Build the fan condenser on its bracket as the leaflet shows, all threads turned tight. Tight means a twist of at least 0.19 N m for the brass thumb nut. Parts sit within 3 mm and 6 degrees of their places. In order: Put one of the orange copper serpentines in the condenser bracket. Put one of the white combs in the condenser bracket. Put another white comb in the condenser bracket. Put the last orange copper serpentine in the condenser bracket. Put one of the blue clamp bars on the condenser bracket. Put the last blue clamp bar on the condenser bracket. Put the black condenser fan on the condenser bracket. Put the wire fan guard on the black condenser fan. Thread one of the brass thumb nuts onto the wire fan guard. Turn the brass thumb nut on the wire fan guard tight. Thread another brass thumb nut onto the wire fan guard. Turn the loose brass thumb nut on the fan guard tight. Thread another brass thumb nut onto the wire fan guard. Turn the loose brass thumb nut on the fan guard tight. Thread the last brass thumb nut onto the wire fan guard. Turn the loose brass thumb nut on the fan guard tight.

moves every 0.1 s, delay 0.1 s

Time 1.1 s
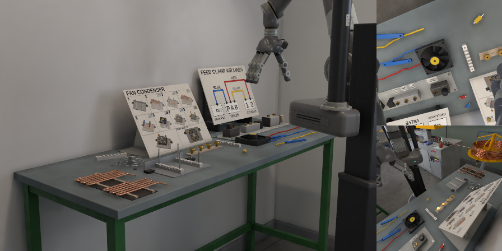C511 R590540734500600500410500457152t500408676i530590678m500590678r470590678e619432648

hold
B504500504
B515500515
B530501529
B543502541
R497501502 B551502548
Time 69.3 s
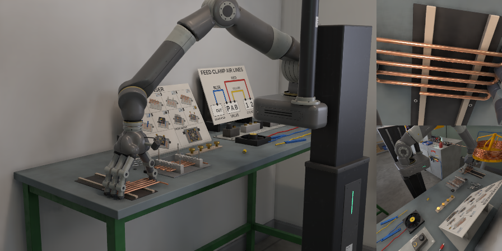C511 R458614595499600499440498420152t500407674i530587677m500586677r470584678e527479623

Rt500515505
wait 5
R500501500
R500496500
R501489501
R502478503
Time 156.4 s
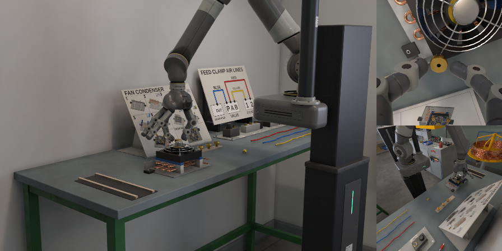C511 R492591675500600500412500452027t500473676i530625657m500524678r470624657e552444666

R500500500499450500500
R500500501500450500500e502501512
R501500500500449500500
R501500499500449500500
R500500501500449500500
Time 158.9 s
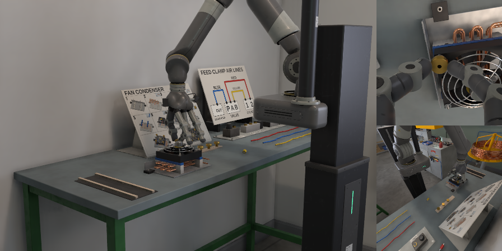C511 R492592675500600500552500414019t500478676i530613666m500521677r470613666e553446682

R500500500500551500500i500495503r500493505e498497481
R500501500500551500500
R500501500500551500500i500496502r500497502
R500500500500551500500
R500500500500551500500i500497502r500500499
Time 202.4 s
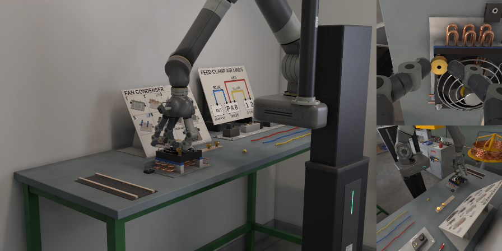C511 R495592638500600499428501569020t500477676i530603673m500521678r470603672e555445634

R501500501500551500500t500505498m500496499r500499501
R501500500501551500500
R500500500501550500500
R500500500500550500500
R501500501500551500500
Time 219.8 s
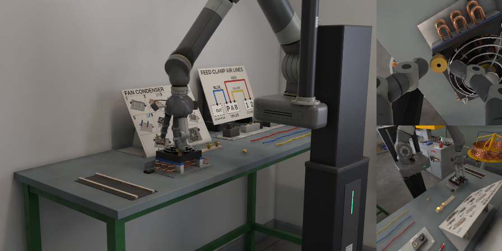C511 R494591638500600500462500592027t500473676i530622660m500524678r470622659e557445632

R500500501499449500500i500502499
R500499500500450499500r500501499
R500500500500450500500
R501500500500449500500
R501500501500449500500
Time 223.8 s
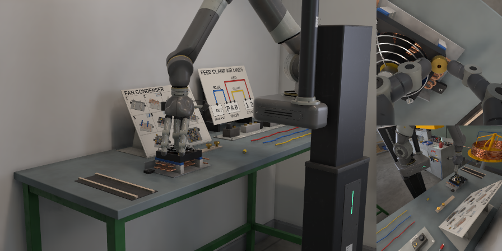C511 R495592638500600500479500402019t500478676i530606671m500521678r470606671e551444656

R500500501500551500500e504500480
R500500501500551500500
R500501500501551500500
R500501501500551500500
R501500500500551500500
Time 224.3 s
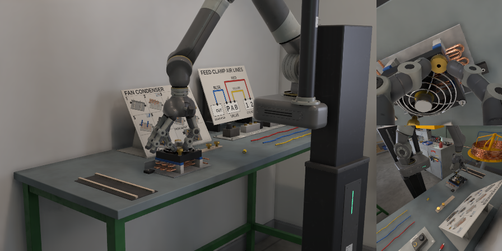C511 R494592638500600500406500465019t500477676i530605671m500520678r470605672e553444646

R501500500500551500500
R501501500500551500500
R501501500500551500500
R500500500500551500500
R500500500500551500500
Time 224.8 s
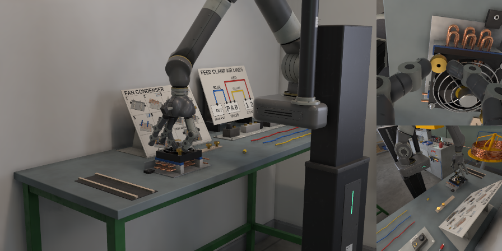C511 R495592638500600500426500568018t500477676i530605671m500520678r470605672e555445637

R500501500500551500500e504505478
R500501499500551500500
R500500499500551500500
R500501500500551500500
R500501500500551500500
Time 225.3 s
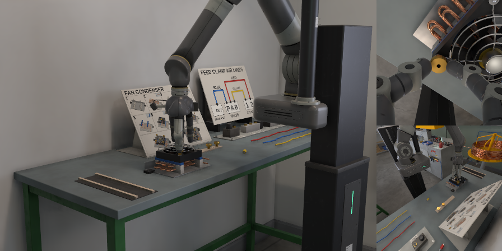C511 R495592638500600500518500598018t500478675i530605671m500519678r470605672e557447626

R500500500501551500500
R500501500501547500500
R499501500500529500500
hold
R500501500500501500500
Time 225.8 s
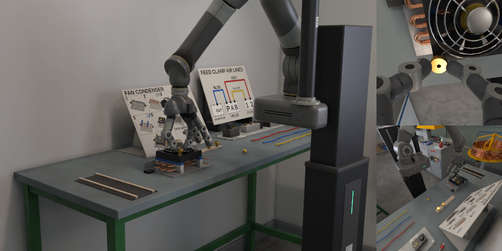C511 R495592638500600500581500559018t500478675i530605671m500520678r470605672e559451616

hold
hold
R500499500t500502499i500499501m500495498
Rt500501500i500499500m500498500
R500498500t500499500i500500499m500501500
R500498500500496500500t500498500i500501500m500502500
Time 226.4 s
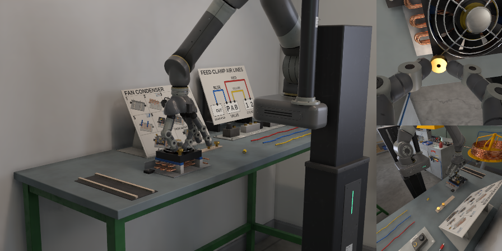C511 R495592638500600500581500559018t500478675i530605671m500520678r470605672e559451616

R500498500500477500500t500496500m500503500
R500499500500457500500t500497500m500503500
R500500501500450500500i500507495m500504500r500508495e496492519
R500500501500449500500t500499500i500511492r500514491
R501500499500449500500t500499500i500512491m500501499r500513490
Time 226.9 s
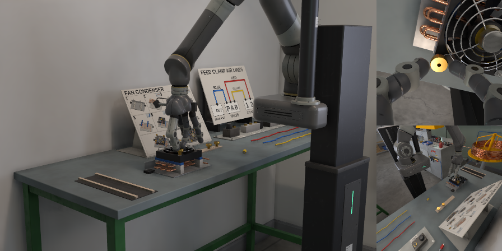C511 R495591638500600500547500588024t500475676i530606671m500523679r470605671e558448622

R500499500500449500500i500512491r500511491
R500500501500449500500i500508493r500508493
R500500500499449500500i500506495
R500500500500449499500
R500499501500449500500r500502499
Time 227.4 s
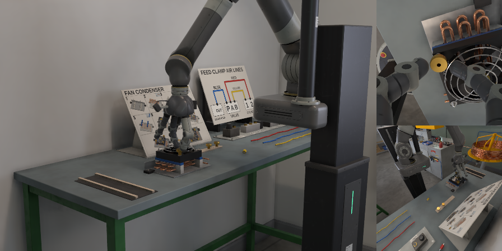C511 R495591638500600500443500582027t500474676i530622660m500524678r470623658e556445634

R500499500500449500500i500504496
R501500500500449500500i500503497
R500500500500449500500i500503497e497499514
R500500500500449499500i500504496
R500500500500449499500i500504496
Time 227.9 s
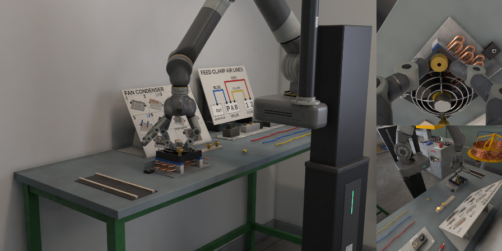C511 R495591638499600500400499495027t500474676i530622659m500524678r470625657e555443644

R500500501499450500500
R500500501499450500500
R500500500500449500500
R500500500500449500500
R500500500500449500500e498501512
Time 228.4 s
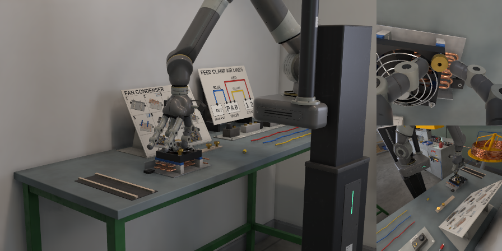C511 R495591638500600500450500413027t500474676i530622659m500524678r470625657e552443653

R501500501500449500500
R501500500500449500500
R500500500500449500500
R500500500500449500500
R500500500500449500500
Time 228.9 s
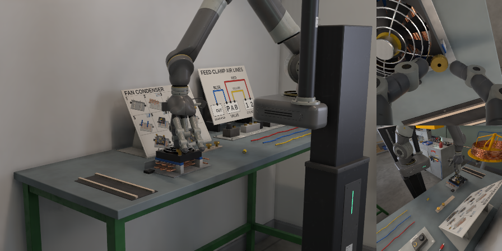C511 R495591638500600500537500407027t500474676i530622659m500524678r470625657e551444661

R500500500500450500500
R500500500500449500500e497503513
R500500500500453500500
R500500500500472500500
R500500501500491500500
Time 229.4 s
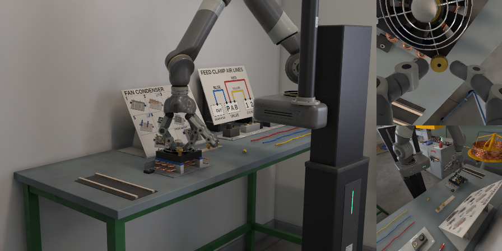C511 R495591638500600500599500489027t500474676i530622659m500524678r470625657e549446670

hold
hold
R500501500t500504500i500503497m500497500
R500503500m500496500
Rt500504500
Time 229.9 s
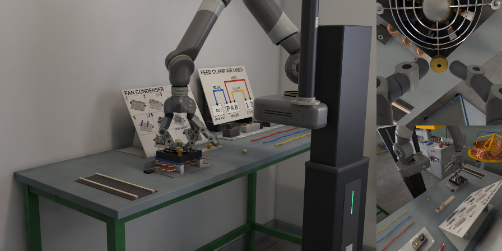C511 R495592638500600500600500497025t500475676i530622660m500523678r470625657e549446670

Rt500504500i500503497m500496500
Rt500499500m500501500
R500500500500504500500t500502499i500502498m500496498r500499501
R500500500500522500500t500503499i500499501m500494498r500495504
R500500500500542500500i500496503r500492506
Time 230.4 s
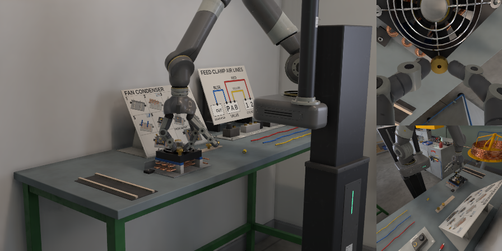C511 R495592638500600500600500495021t500477676i530621661m500521678r470625657e549447670

R500500500500550500500i500496503r500492506
R500500500500551500500i500496503r500492506
R500500500500552500500i500494504r500492506
R500500500500551500500i500494504r500492505e503497481
R500500500500551500500i500494504r500492505
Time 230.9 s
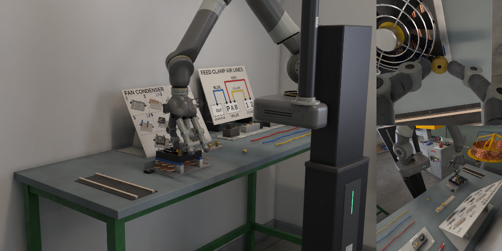C511 R495592638500600500556500417019t500478675i530615665m500521678r470613666e550445663

R499500500500551500500i500494504r500494504
R499500500500551500500
R500500500500551500500
R500500501500551500500
R500500501500551500500
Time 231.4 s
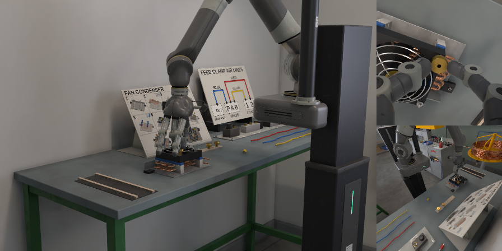C511 R495592638500600500452500413019t500478676i530607670m500520678r470605672e552444653

R500500500500551500500
R501501500500551500500t500504499i500499500e503501480
R501501500501551500500
R501501500500551500500i500498501
R500501500500551500500
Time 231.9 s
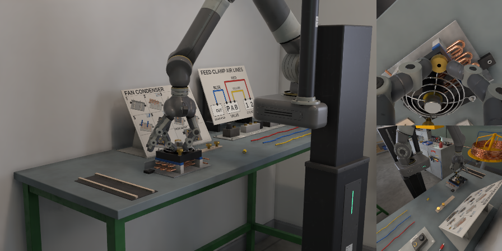C511 R495592638500600500400500494017t500478675i530605671m500520677r470605672e554444644

R500501500500551500500
R500501500500551500500
R500500500500551500500
R500501500500551500500
R500501500500551500500e504506478
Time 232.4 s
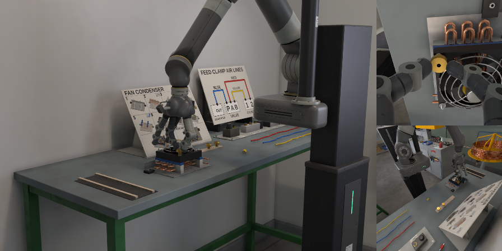C511 R495592638500600500441500581017t500478676i530604672m500519677r470605672e555445635

R500501500500551500500
R500501500500552500500
R500501500500551500500
R501501500501551500500
R501501500501551500500
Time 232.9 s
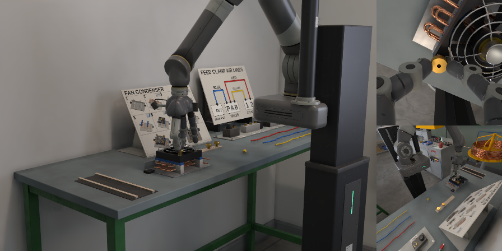C511 R494592638500600499537501593017t500479675i530604672m500519677r470605672e558448623

R501502500500548500500
R500502500500529500500
R500502500500509499500
hold
hold
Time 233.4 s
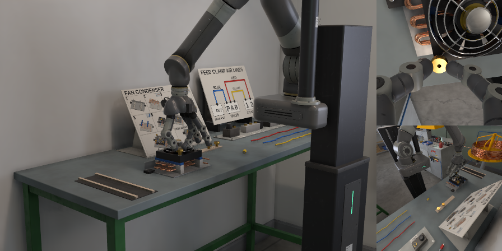C511 R494592638500600500581500558015t500480675i530604672m500519677r470605672e559452615

R501501500m500497500
R501500500t500501500m500499500
R501499500t500499500m500501500
R501499500500496500500t500498500m500502500
R501499500500478500500t500496500m500504500
R500500500500459500500t500496500m500504500
R499500501500452500500t500496500i500501499r500501499
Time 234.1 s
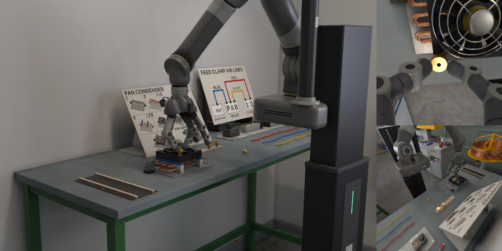C511 R495591638500600500571500570019t500478675i530604672m500521677r470605672e559450617

R500499500500451500500t500496500i500510493m500502500r500510493
R500499500500451500500i500515490m500502500r500515490e497493518
R501500500500451500500i500516489m500502501r500515489
R500500500499451500500i500511492r500511492
R500500500499451500500i500506495r500505495
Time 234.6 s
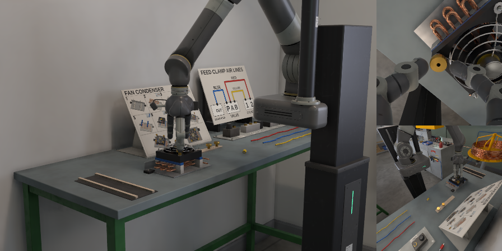C511 R495591638500600501484499599028t500473675i530618663m500525678r470619662e557446628

R500499501500451500500i500504497
R501499500500451500500r500505496
R500500500500451500500r500503497
R500500501500451500500
R500500500500451499500i500502498r500505496e497499513
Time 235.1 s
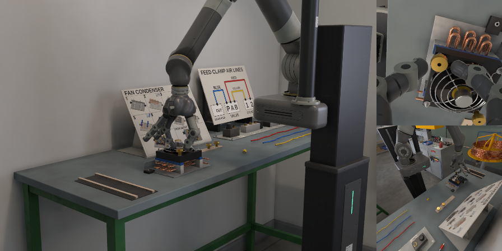C511 R495591638500600500414500551029t500473675i530624658m500526678r470620661e555444639

R500500500500451499500r500503497
R500500500500451500500r500506495
R500500501500455500500
R501503501500473500500
R500506500500492500500
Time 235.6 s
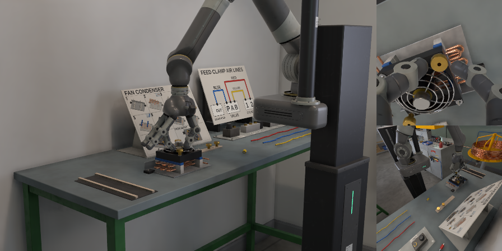C511 R495591638500600500412500452029t500473675i530623659m500526678r470622660e554443647

R500507499
R500506500
hold
R500501500
R500500500
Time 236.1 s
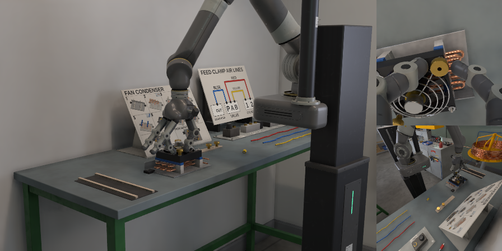C511 R495594638500600500416500446029t500473675i530623659m500526678r470624657e551445647

hold
Rt500503501i500502498m500495500
Rt500511501m500488500
hold
Rt500505498i500501499m500491497r500499501
Rt500512493i500498501m500478489r500496503
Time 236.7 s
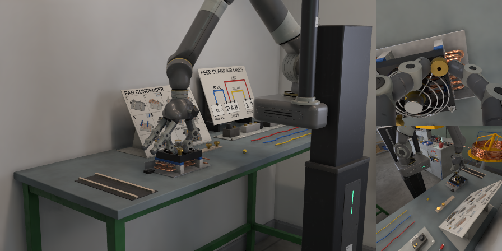C511 R494594638500600500416500446020t500477677i530622659m500521679r470624657e551445647

Rt500521489i500495504m500466481r500492507
Ri500492506m500466482r500492507
Rt500524490i500494505m500464482r500492506
Ri500496503r500492506
Ri500498501r500492505
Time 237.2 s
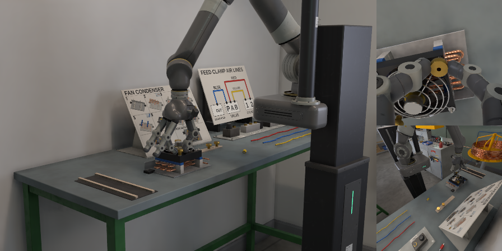C511 R494595638500600500416500446017t500478675i530610669m500519678r470614666e551445647

R501499500500502500500r500492505
R501499500500514500500
R501499500500526500500i500496502r500493504
R500499500500532500500i500494503r500493504
R500499500500533500500
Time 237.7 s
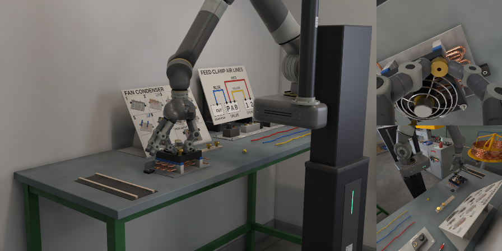C511 R494595638500600500404500471017t500478675i530606671m500519678r470604672e552445646

R500499500500533500500i500494503r500495502
R500499500500530500500i500494503e503501487
R500499500500518500500
R500499500500506500500i500495502r500497501
hold
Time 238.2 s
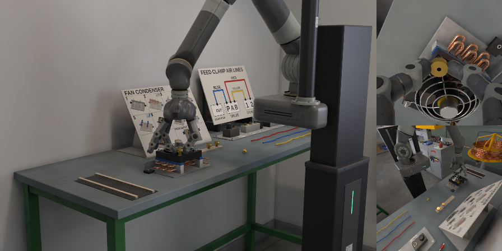C511 R495594638500600500402500518017t500478675i530598675m500519678r470597675e553445640

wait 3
R500498500
hold
hold
Rt500512495m500481492
Rt500500499m500499500
Rt500498500m500501500
Rt500498500m500503500
Rt500497500m500503500
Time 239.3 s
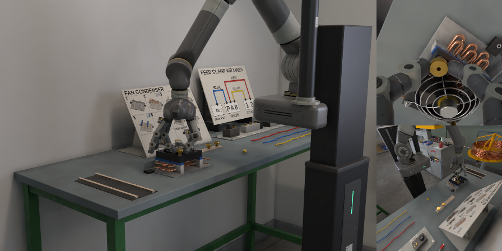C511 R494594638500600500402500519020t500477676i530595676m500520678r470595676e553445640

Rt500497500m500503500
hold
Rt500499500i500512494m500502500r500512494
Ri500520489m500502500r500520489
Ri500520488r500520488
R500500500500489500500t500499500i500516489r500516489
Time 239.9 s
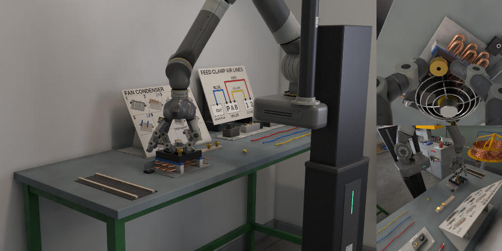C511 R494594638500600500402500519028t500473676i530605671m500525678r470605671e553445640

R500500500500468500500i500511491r500511491
R500500500500455500500i500508493r500508493
R500500501500451500500i500505496r500505496
R500499500500462500500
R500499500500483500500i500501499r500501499
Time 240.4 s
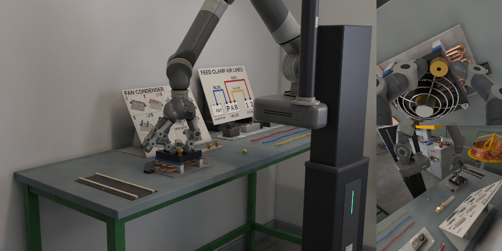C511 R494594638500600500409500459030t500472676i530623658m500526678r470623658e552445646

hold
hold
Ri500504496r500501499
Ri500505496
hold
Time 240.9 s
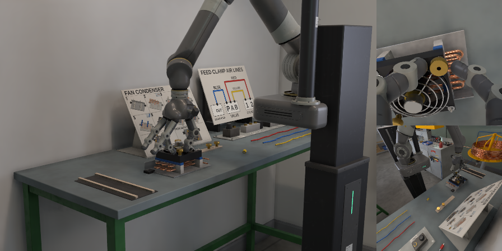C511 R494594638500600500416500445030t500472676i530620661m500526678r470624657e552445648

R501501500i500504496
Ri500501499
hold
hold
Rt500508500m500491500
Rt500512500m500488500
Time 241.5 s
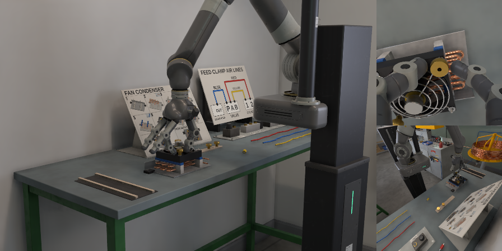C511 R495594638500600500416500446030t500472676i530625657m500525678r470625657e551445648

Rt500508500m500493499
Rt500504498i500498502m500490495r500498502
Rt500513493i500494505m500476488r500494505
Rt500521489i500493506m500464480r500493506
Rt500522490i500492506m500465482r500492506
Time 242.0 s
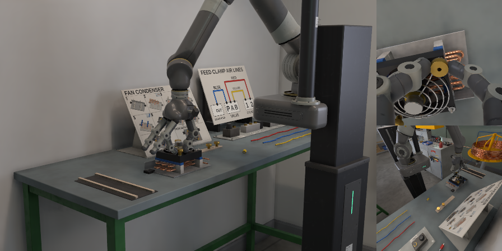C511 R495594638500600500416500446019t500478675i530621660m500520678r470622659e551445648

Rt500523490i500492506m500464482r500492506
Ri500492506r500492506
Ri500492505r500492505
R500498501500507500500i500492505r500492505
R500499501500521500500i500492505r500492505
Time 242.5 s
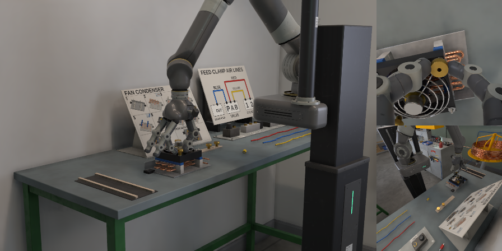C511 R495595638500600500416500446018t500478675i530611668m500520677r470611667e551445648

R500499500500530500500i500492505r500492505
R500498500500533500500i500492504r500492505
R500499500500533500500r500492504e503500486
R500499500500533500500
R500498500500525500500i500496502
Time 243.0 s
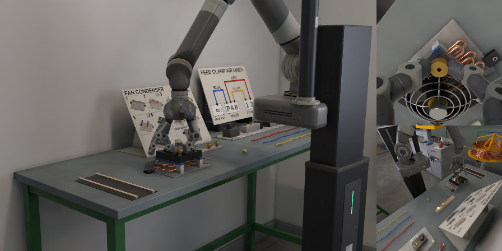C511 R495595638500600500400500503017t500478675i530598675m500519677r470598675e552445642

R500498500500511500500r500497501
R500499500500503500500
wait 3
Rt500517493m500473488
Rt500506498m500490497
Rt500499500m500501500
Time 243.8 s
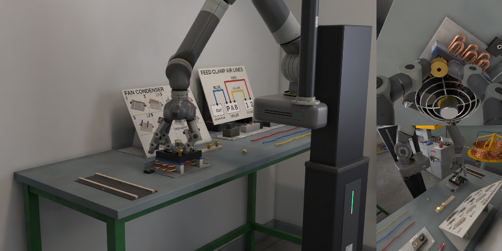C511 R495595638500600500402500519017t500478675i530595676m500519677r470594676e553445640

Rt500498500m500502500
Rt500497500m500503500
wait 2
Ri500502499m500502500r500502499
R501500501500496500500t500499500i500516491m500502500r500515492
R501500501500479500500i500522487m500502500r500520489
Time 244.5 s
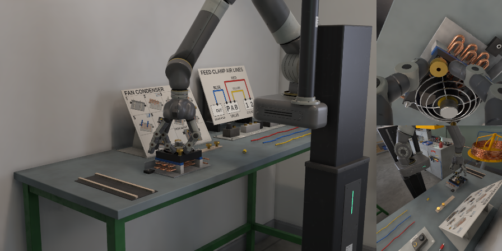C511 R494594638500600500402500519025t500474675i530595676m500523678r470594676e553445640

R500500500500460500500t500499500i500523485r500517490
R500499500500452500500i500515489m500501500r500515490
R500499500500455500500t500499500i500509493r500512491
R500500500500472500500i500505496
Ri500503497r500505496
